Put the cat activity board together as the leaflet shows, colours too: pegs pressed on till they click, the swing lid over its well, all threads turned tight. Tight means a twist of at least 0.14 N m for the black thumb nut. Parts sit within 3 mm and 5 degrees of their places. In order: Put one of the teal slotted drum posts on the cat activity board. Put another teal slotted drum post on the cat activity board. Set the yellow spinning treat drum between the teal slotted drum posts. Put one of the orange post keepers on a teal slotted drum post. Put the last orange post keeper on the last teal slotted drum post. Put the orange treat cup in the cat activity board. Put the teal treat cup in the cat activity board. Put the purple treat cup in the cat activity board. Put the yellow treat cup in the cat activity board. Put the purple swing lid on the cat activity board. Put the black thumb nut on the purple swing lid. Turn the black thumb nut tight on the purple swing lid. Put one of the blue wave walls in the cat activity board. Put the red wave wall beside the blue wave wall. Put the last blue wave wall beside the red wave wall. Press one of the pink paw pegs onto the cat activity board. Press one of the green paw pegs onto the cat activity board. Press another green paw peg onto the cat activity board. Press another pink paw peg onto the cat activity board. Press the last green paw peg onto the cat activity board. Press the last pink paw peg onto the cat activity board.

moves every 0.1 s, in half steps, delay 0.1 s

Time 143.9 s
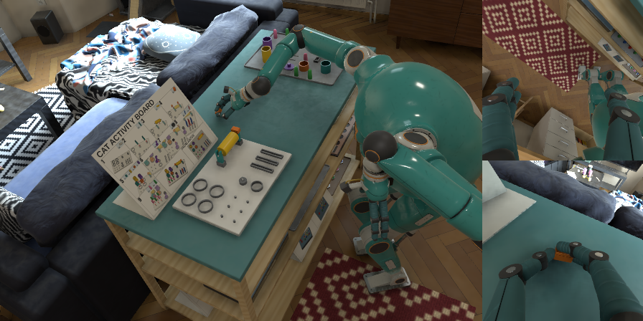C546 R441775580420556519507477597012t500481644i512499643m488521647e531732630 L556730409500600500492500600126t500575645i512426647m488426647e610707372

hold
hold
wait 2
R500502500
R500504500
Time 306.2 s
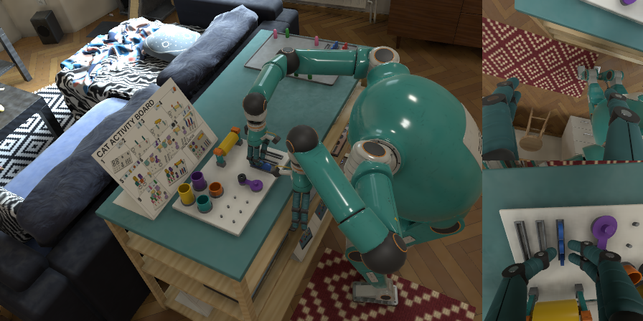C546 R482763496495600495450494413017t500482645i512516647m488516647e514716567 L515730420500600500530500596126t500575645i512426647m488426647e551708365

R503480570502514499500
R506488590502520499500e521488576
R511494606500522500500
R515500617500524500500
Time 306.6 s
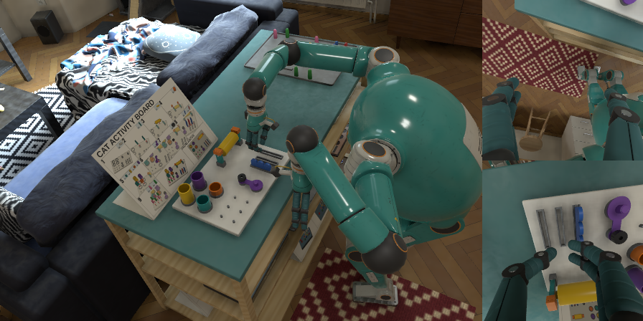C546 R483758510495600496442494419017t500482645i512516647m488516647e517713579 L515730420500600500530500596126t500575645i512426647m488426647e552707365

R518504620501526497500
R522500618501528497500
R526500618501528497500
R528500618502526499500e568496585
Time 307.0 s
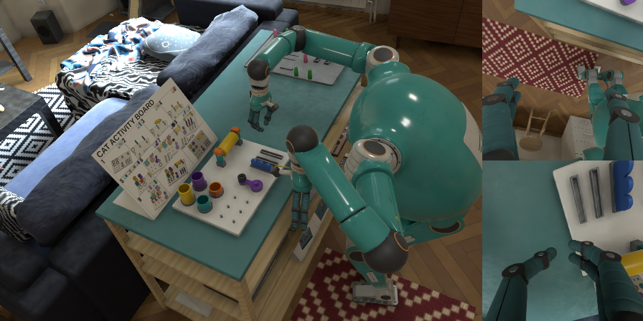C546 R487758535495600497427494432017t500482645i512516647m488516647e527714600 L515730420500600500530500596126t500575645i512426647m488426647e552707365

R533500615502526499500e577490581
R538498615501528497500
R542498613501528497500
R543502612501528497500
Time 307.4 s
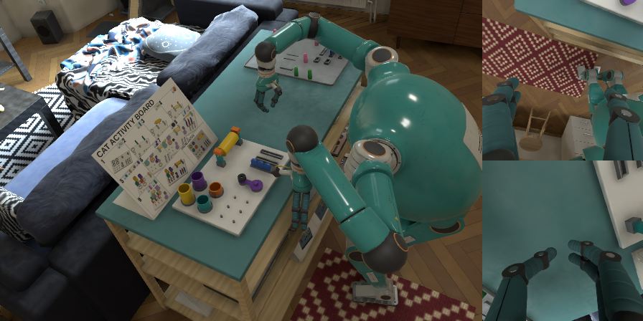C546 R494758561495600498415495448017t500482645i512516647m488516647e544713618 L515730420500600500530500596126t500575645i512426647m488426647e552707365

R549500610501528497500
R552500608501528497500
R556500606502528499500
R560500604500528500500
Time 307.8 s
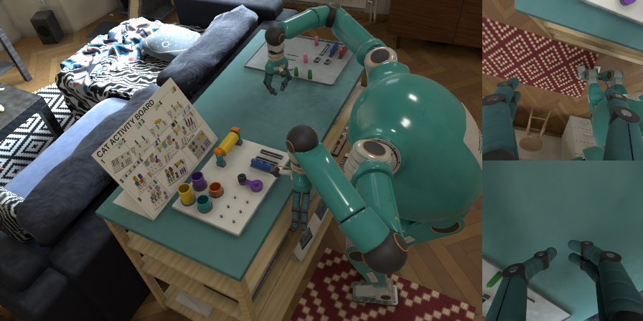C546 R504758585496600500406496467017t500482645i512516647m488516647e565712630 L515730420500600500530500596126t500575645i512426647m488426647e552707365

R564500600499526498500
R568500598501528497500
R571500597501528497500
R573500596499528498500
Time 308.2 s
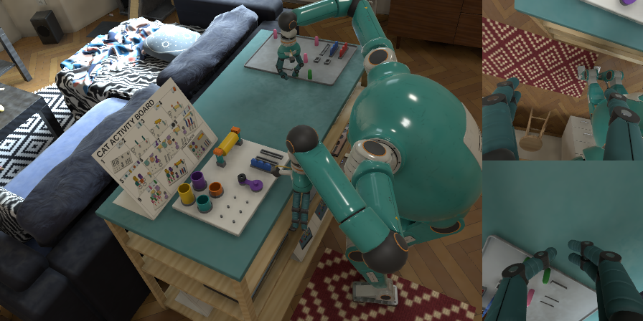C546 R518758607497600501401497487017t500482645i512516647m488516647e589708635 L515730420500600500530500596126t500575645i512426647m488426647e552707365

R578500591499528498500
R581500590500526500500e592470475
R582500587500526500500
R585500583499526498500
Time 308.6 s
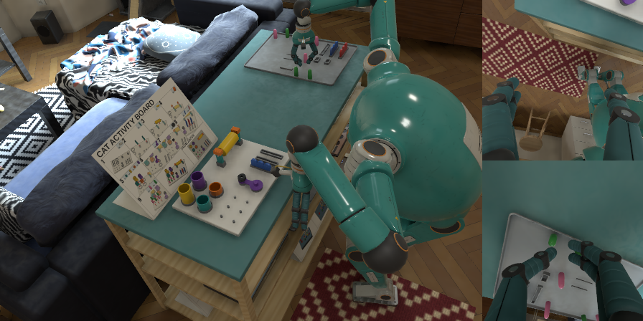C546 R535758628498600501400498508017t500482645i512516647m488516647e611700631 L515730420500600500530500596126t500575645i512426647m488426647e552707365

R588500582501526497500
R589500579502526499500
R592500575499526498500
R594500574499526498500e547490468
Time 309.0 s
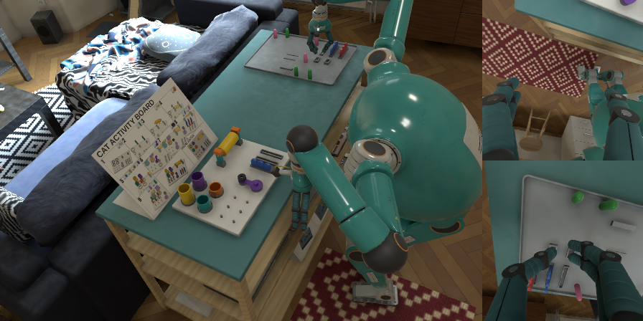C546 R554758645498600501404498527017t500482645i512516647m488516647e627695623 L515730420500600500530500596126t500575645i512426647m488426647e552707365

R591502569500524500500e542496473
R584506559500522500500
R569514546501518497500
R552522535501512497500
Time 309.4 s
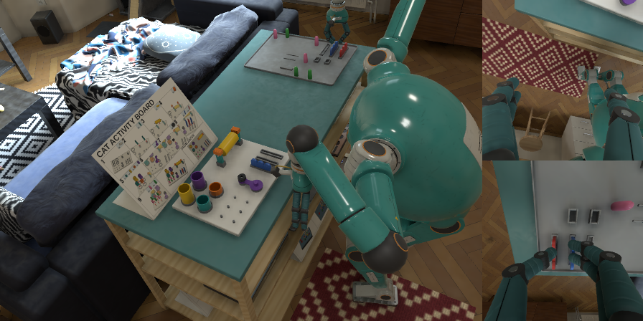C546 R574758660498600500410498544017t500482645i512516647m488516647e636693617 L515730420500600500530500596126t500575645i512426647m488426647e552707365

R529522519500506500500
R513518509
R504510503502502499500
R500506500
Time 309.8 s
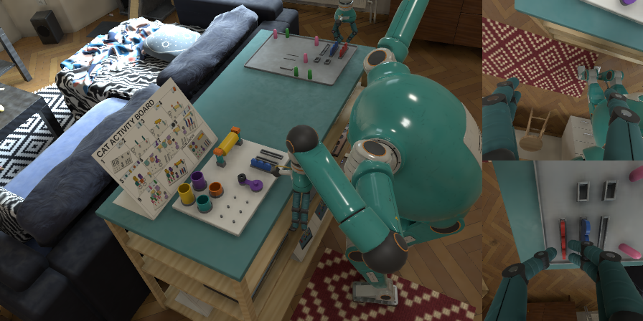C546 R581763665499600500413499549017t500482645i512516647m488516647e637693616 L515730420500600500530500596126t500575645i512426647m488426647e552707365

hold
hold
hold
R497506499
R495516498
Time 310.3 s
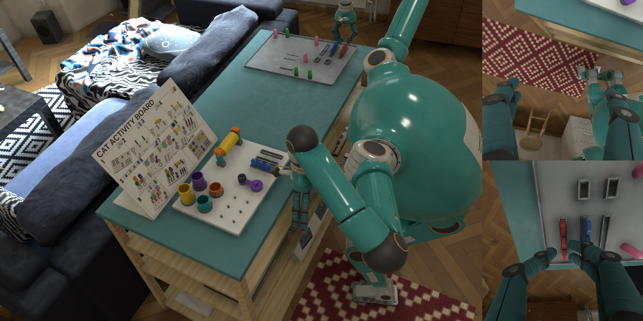C546 R581764665500600501413499550017t500482645i512516647m488516647e637693616 L515730420500600500530500596126t500575645i512426647m488426647e552707365

R495532498
R497540499
R500534500
R500522500
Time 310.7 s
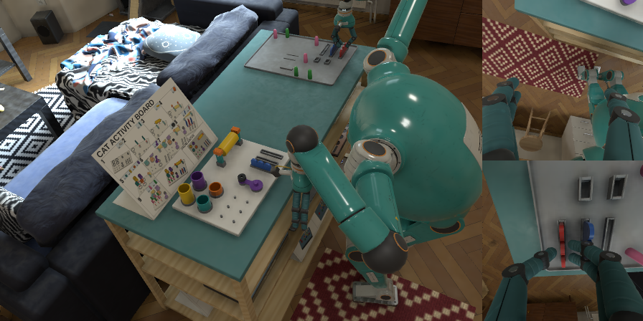C546 R581769665500600501413499550017t500482645i512516647m488516647e636694617 L515730420500600500530500596126t500575645i512426647m488426647e552707365

R500512500
R500506500
hold
hold
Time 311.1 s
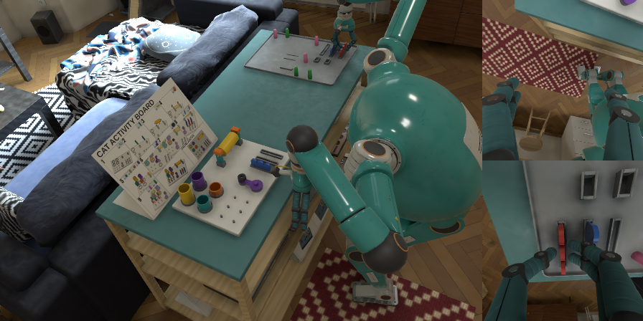C546 R581773665500600501413499550017t500482645i512516647m488516647e636694618 L515730420500600500530500596126t500575645i512426647m488426647e552707365

hold
R500500500497502499500t500505500i500495500m500494500
hold
R500500500500500500500t500505500i500495500m500494500
Rt500505500i500495500m500494500
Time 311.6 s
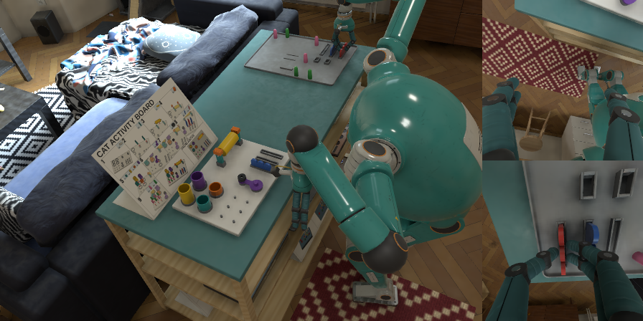C546 R581773665500600500414500550009t500486645i512513647m488512647e635694618 L515730420500600500530500596126t500575645i512426647m488426647e552707365

Rt500505500i500495500m500494500
Rt500502500i500495500m500494499
Rt500503499i500498499m500496498
R502500499t500509496i500494497m500493496
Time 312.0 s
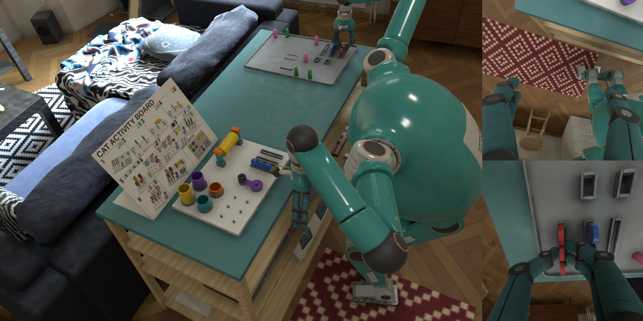C546 R581773665500600500414500550004t500488646i512509647m488509648e635694618 L515730420500600500530500596126t500575645i512426647m488426647e552707365

R500492500t500515493i500491495m500489495
R498480501t500516492i500490495m500488495
R496464497500498500500i500489495
R490450494m500487495e506500495
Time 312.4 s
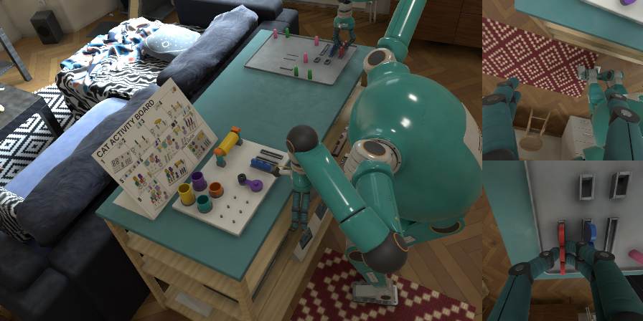C546 R580770665500600500413500550002t500490645i512509646m488508647e636694617 L515730420500600500530500596126t500575645i512426647m488426647e552707365

R474444484500494500500m500487494
R456444473500488500500
R432452455500482500500
R414464442500476500500
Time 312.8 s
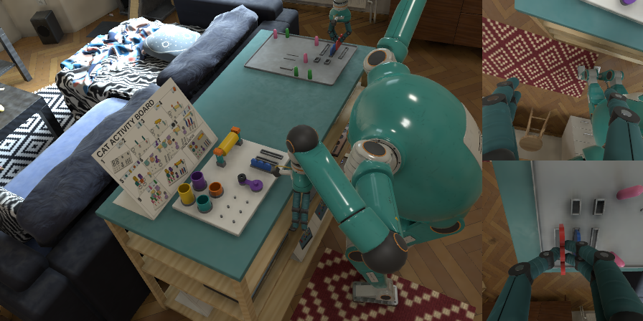C546 R571757659499600501409499542002t500490645i512509646m488508647e634693618 L515730420500600500530500596126t500575645i512426647m488426647e552707365

R405476433500474500500
R402486427500474500500
R403492425500472500500
R406498421500472500500
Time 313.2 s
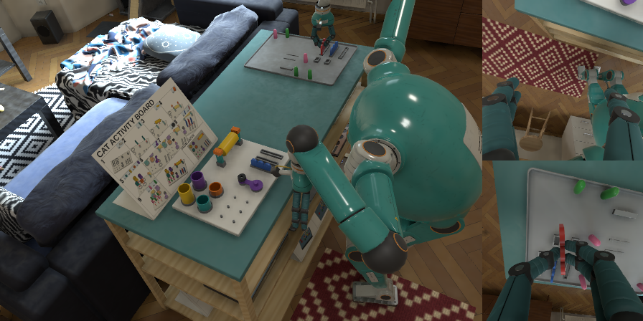C546 R553753645500600501403499526002t500490645i512509646m488508647e627695623 L515730420500600500530500596126t500575645i512426647m488426647e552707365

R408500416498472501500
R413500413498470501500
R416500410498470501500
R419500406501470502500
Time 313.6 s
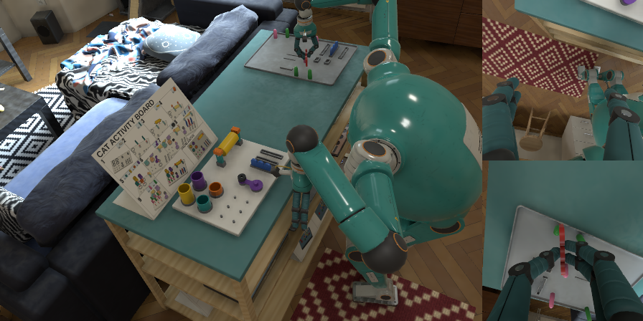C546 R533753627499600500400499504002t500490645i512509646m488508647e610700631 L515730420500600500530500596126t500575645i512426647m488426647e552707365

R422500404501470502500e399532516
R425500401498470501500e392526506
R431498398498470501500
R434500396500470500500
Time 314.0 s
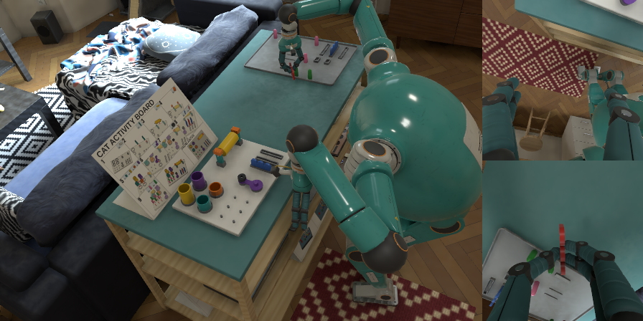C546 R516753605499600500402499482002t500490645i512509646m488508647e588707634 L515730420500600500530500596126t500575645i512426647m488426647e552707365

R439500392500470500500
R442500390499470503500e392512466
R448500388499472503500
R451500386500472500500
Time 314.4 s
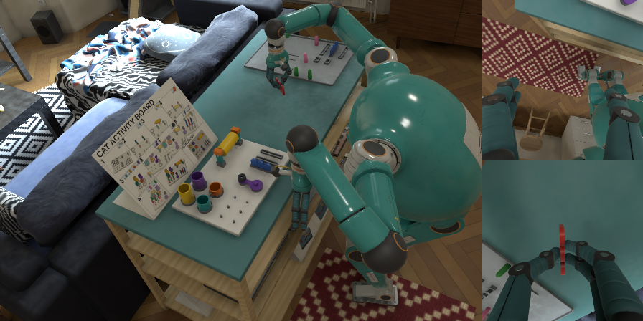C546 R503753582498600500408498461002t500490645i512509646m488508647e564712630 L515730420500600500530500596126t500575645i512426647m488426647e552707365

R458500385500470500500
R461500383498470501500
R467500381498470501500e419492428
R468500380498472501500e429474421 Le504496500
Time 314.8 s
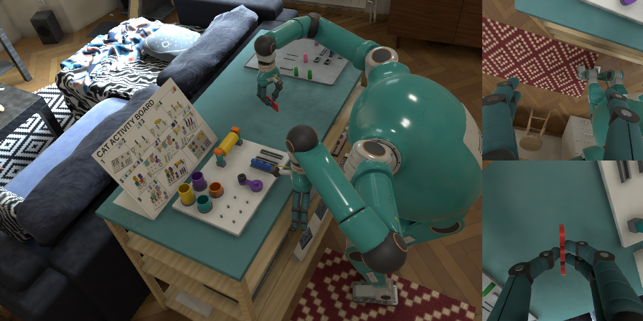C546 R494753556499600499419498441002t500490645i512509646m488508647e542714616 L515730420500600500530500596126t500575645i512426647m488426647e551707365

R473500380499472503500e435476416
R479502379498472501500e436492409
R483502377498472501500e443496405
R486508380498474501500
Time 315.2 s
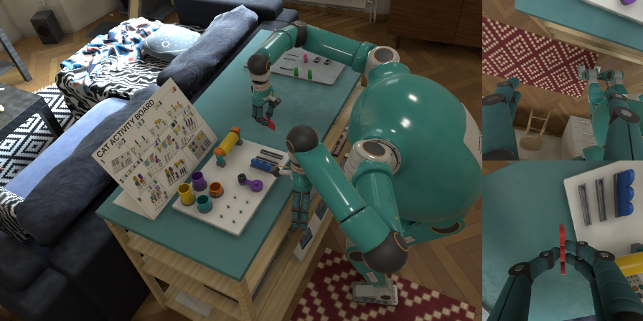C546 R489753530499600498433498426002t500490645i512509646m488508647e527710598 L515730420500600500530500596126t500575645i512426647m488426647e552707365

R489518390499476503500
R492526406498480501500
R496536433498486501500
R500542460498490501500
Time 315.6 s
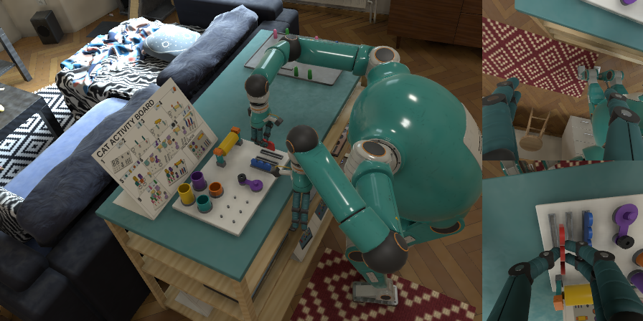C546 R487758508499600498446498416002t500490645i512509646m488508647e517711578 L515730420500600500530500596126t500575645i512426647m488426647e552707365

R500536482
R500524496
R500514500
hold
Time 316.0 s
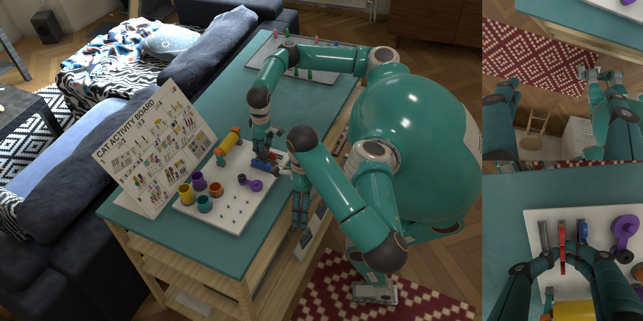C546 R487765504499600497449497414002t500490645i512509646m488508647e516716574 L515730420500600500530500596126t500575645i512426647m488426647e552707365

hold
R500500500
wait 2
R500502500
R500506500499498503500
R502508499499496503500
R503510501497496504500
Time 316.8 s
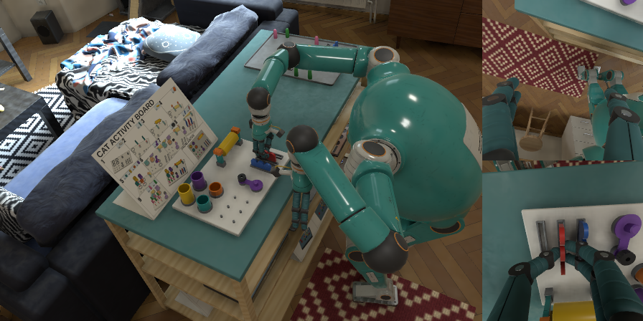C546 R487765504498600497450496414002t500490645i512509646m488508647e516716575 L515730420500600500530500596126t500575645i512426647m488426647e552707365

R500510500
R500508500
R500508500
R500508500
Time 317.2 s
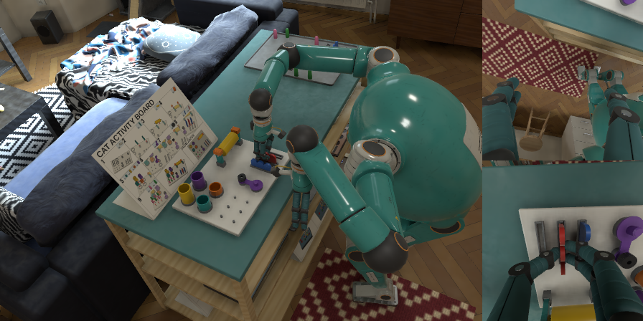C546 R487767504496600496451494413002t500490645i512509646m488508647e516717576 L515730420500600500530500596126t500575645i512426647m488426647e552707365

R500508500
R500510500
hold
R500502500
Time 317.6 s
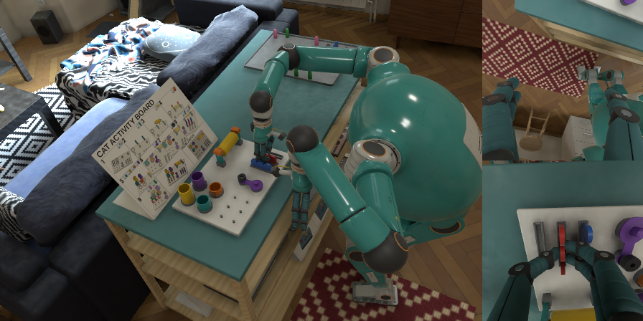C546 R487769504496600496451494413002t500490645i512509646m488508647e516719576 L515730420500600500530500596126t500575645i512426647m488426647e552707365

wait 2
Rt500507497i500494498m500493497
Rt500499500i500499500m500499500
Rt500498500i500502500m500501500
Rt500498500i500503500m500503500
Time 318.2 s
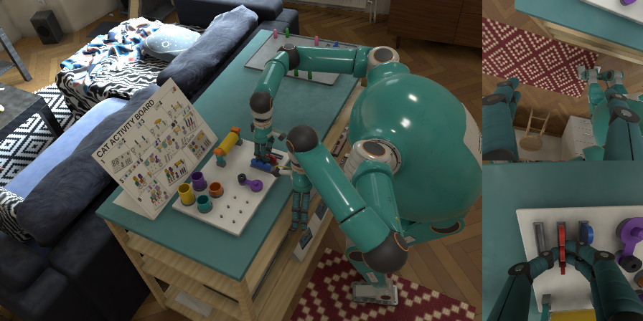C546 R487770504496600496451494413004t500488645i512509647m488509647e516719576 L515730420500600500530500596126t500575645i512426647m488426647e552707365

Rt500497500i500504500m500504500
R500500500500498500500
R500492500m500504500
R500482500e501480497
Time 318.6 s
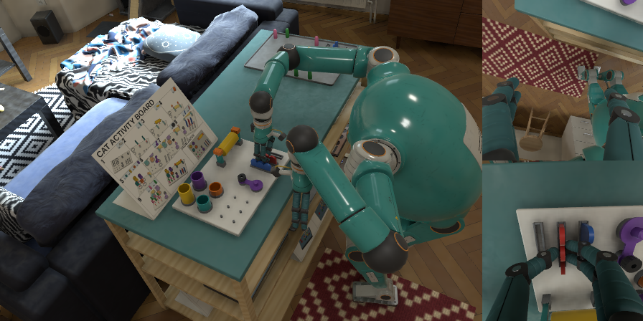C546 R487769504496600496452494412011t500485646i512513647m488512647e516718576 L515730420500600500530500596126t500575645i512426647m488426647e552707365

R501466502500502500500i500501500e503476501
R501456506e504474503
R502458521500506500500
R503466543500510500500
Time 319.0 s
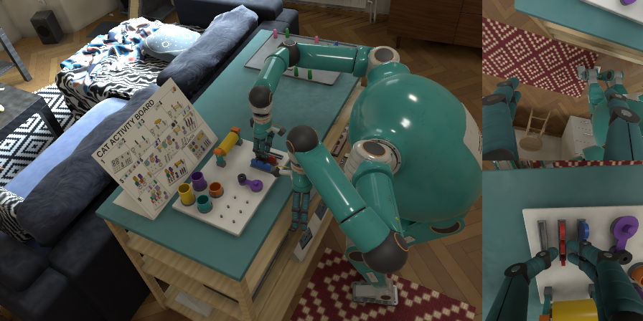C546 R487762505496600495451494413013t500485646i512514647m488515647e517713577 L515730420500600500530500596126t500575645i512426647m488426647e552707365

R505478571500516500500
R509488591501520497500
R513496609501524497500
R516498616502528499500e553496596
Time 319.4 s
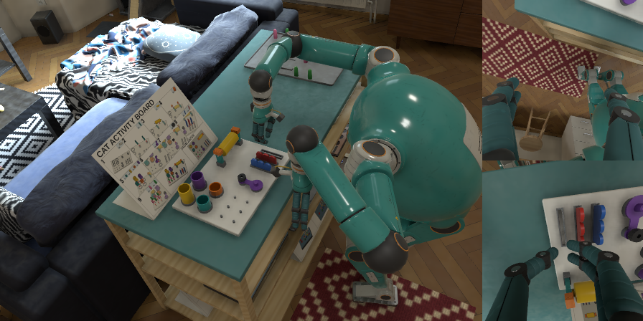C546 R489758521496600496440495420013t500485646i512514647m488515647e523713593 L515730420500600500530500596126t500575645i512426647m488426647e552707365

R520500619502528499500
R524500617501528497500
R526502618501530497500
R530500617502530499500
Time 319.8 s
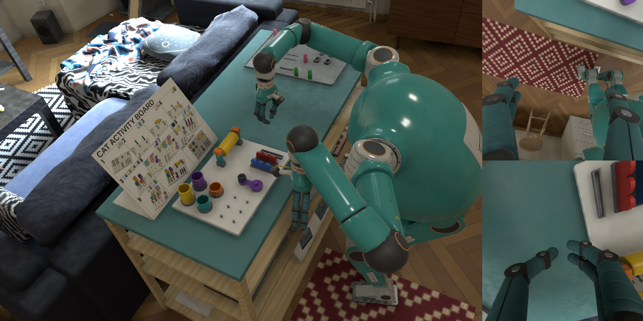C546 R493758544496600497426495432013t500485646i512514647m488515647e534712608 L515730420500600500530500596126t500575645i512426647m488426647e552707365

R533500615502528499500
R535500614499528498500e593492564
R540500614499530498500e598486555
R543500612502530499500
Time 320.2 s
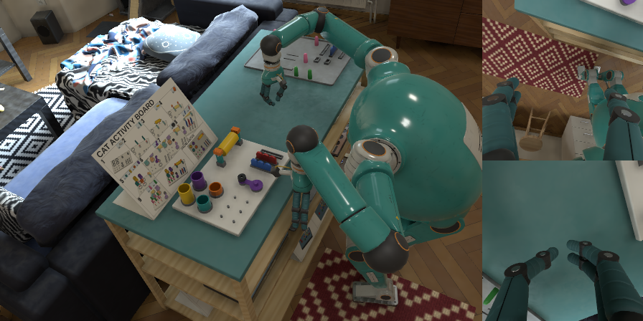C546 R500758569496600498413496450013t500485646i512514647m488515647e552712624 L515730420500600500530500596126t500575645i512426647m488426647e552707365

R547498611502530499500
R551500609501530497500
R552500608501530497500
R556500606501530497500
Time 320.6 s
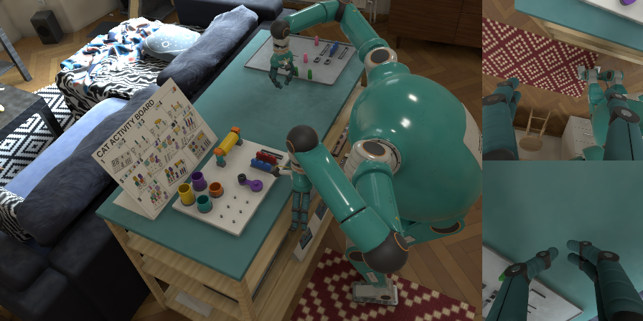C546 R510758594497600499404497471013t500485646i512514647m488515647e575709633 L515730420500600500530500596126t500575645i512426647m488426647e552707365

R560500604500530500500
R563500603500528500500
R566500599501528497500
R568500598501530497500
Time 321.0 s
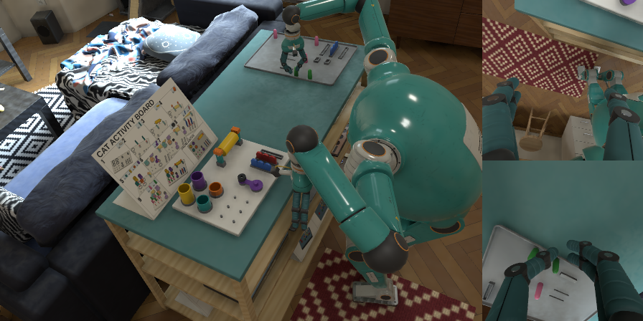C546 R523758617497600500400497493013t500485646i512514647m488515647e597705634 L515730420500600500530500596126t500575645i512426647m488426647e552707365

R571500597499530498500
R575500595500530500500e570482479
R578500591502528499500
R579500589500528500500
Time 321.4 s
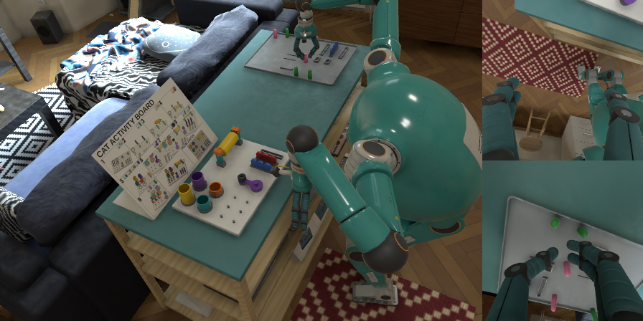C546 R540758640498600500402498518013t500485646i512514647m488515647e617699629 L515730420500600500530500596126t500575645i512426647m488426647e552707365

R582500587499528498500
R581500585501528497500
R580502579501528497500
R576506570500524500500
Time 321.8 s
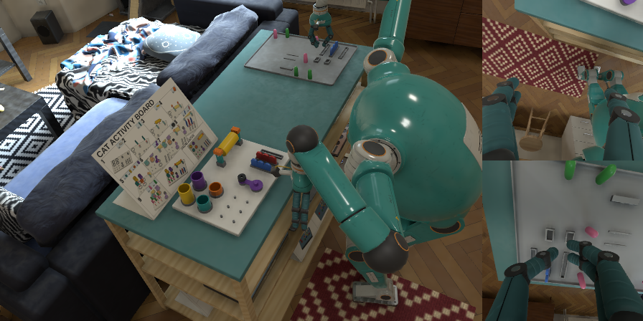C546 R556758657499600500406499535013t500485646i512514647m488515647e624697625 L515730420500600500530500596126t500575645i512426647m488426647e552707365

R563514556500518500500
R547522542502514499500
R525522524502508499500
R512518510500504500500
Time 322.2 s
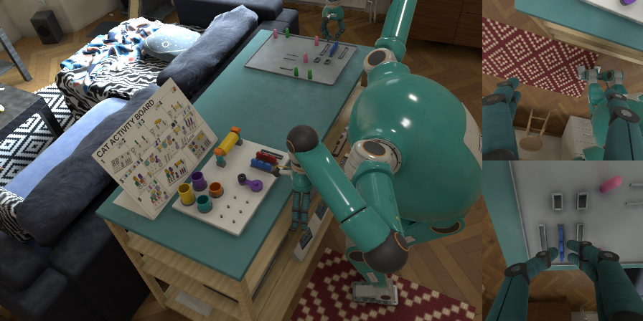C546 R570760669499600500413499549013t500485646i512514647m488515647e628695623 L515730420500600500530500596126t500575645i512426647m488426647e552707365

R504510503
R500506500
hold
hold
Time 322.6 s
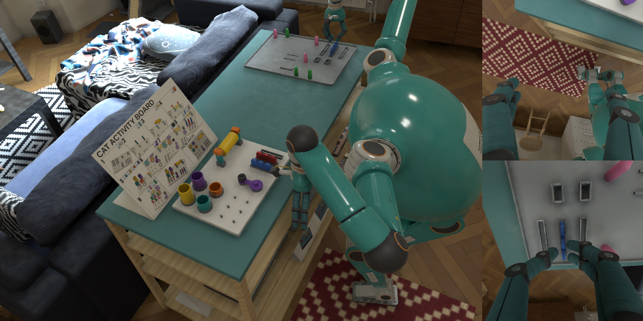C546 R571763671499600500414499550013t500485646i512514647m488515647e628695623 L515730420500600500530500596126t500575645i512426647m488426647e552707365

hold
R498508501t500497500i500502500m500502499e501508502
R499518503
R499532503t500498500
R500540500m500501500
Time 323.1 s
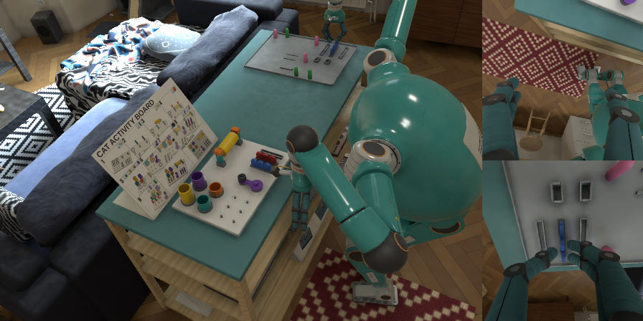C546 R571765671499600500414499550016t500483646i512515647m488516646e628697623 L515730420500600500530500596126t500575645i512426647m488426647e552707365

R499536498502500499500
R500524500
R500512500
R500504500
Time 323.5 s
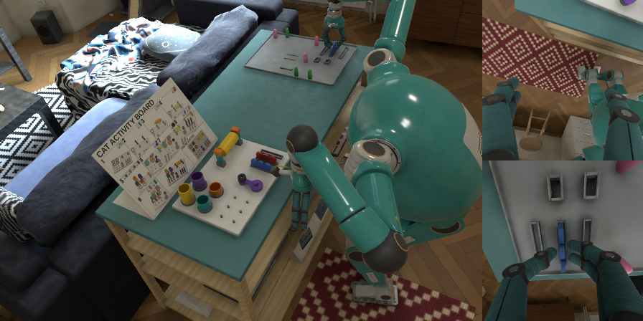C546 R571772671500600501413499550017t500482646i512516647m488517646e627697624 L515730420500600500530500596126t500575645i512426647m488426647e552707365

R500502500
hold
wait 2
Rt500505500i500495500m500496500
R502498499
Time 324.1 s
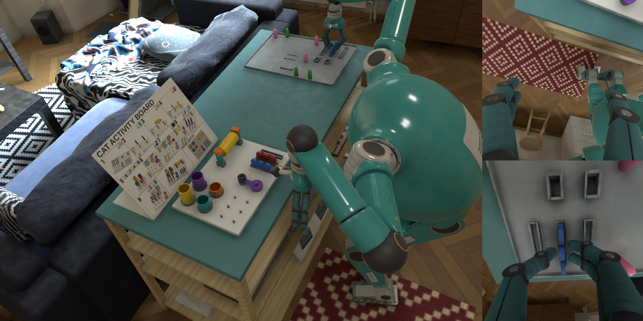C546 R571773671500600501414499550017t500482646i512516647m488517646e627697624 L515730420500600500530500596126t500575645i512426647m488426647e552707365

Rt500505500i500494500m500495500
Rt500505500i500494500m500495500
Rt500505500i500494500m500495500
Rt500505500i500497500m500495500
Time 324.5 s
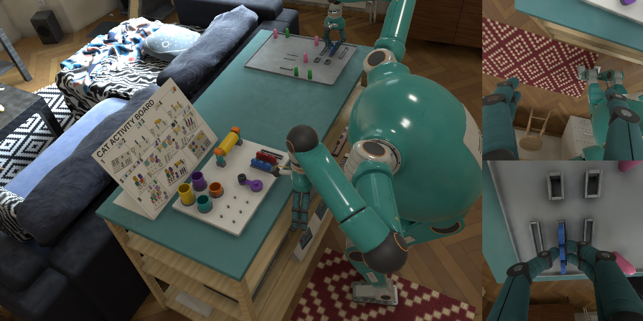C546 R571773671500600501414499550006t500488646i512511647m488512646e627697624 L515730420500600500530500596126t500575645i512426647m488426647e552707365

Rt500502499i500498499m500499500
R500500500t500507497i500493497m500496498
R498494501t500512494i500489495m500492496
R498482501t500516492i500486494m500489495
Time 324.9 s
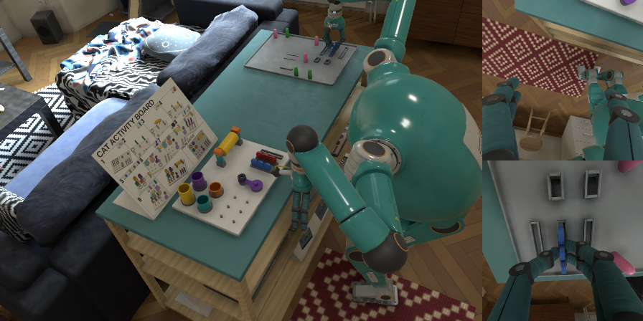C546 R571772671500600501414499550003t500489646i512509647m488510647e627697624 L515730420500600500530500596126t500575645i512426647m488426647e552707365

R496466497i500487494
R492452493500498500500m500489495
R478444482500494500500
R460442468500488500500
